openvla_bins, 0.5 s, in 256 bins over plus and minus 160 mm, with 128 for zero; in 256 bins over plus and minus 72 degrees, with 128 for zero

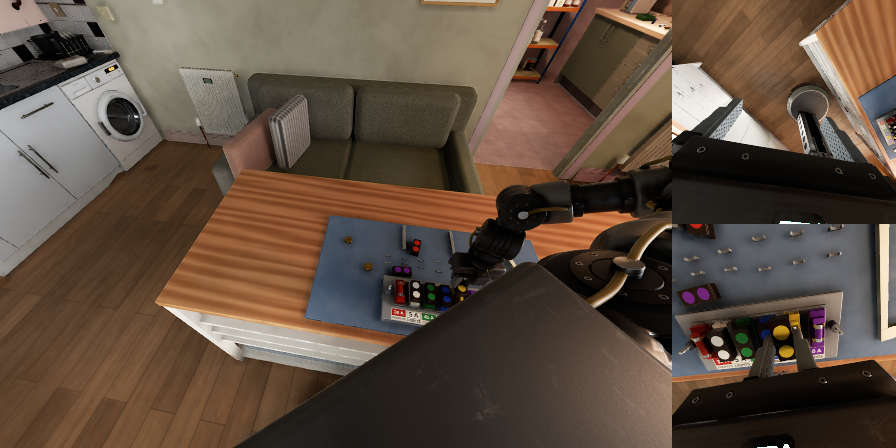R 347 166 686, 0 64 77, 100 6 -5, 25. L -577 51 183, 0 65 76, 88 -37 31, 110. Base. Head -29 50. Camera 740, 0 -65 -76

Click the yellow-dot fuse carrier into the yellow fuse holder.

136 142 123 128 132 133 1 128 128 128 128 128 128 255 128 128 128 128 128
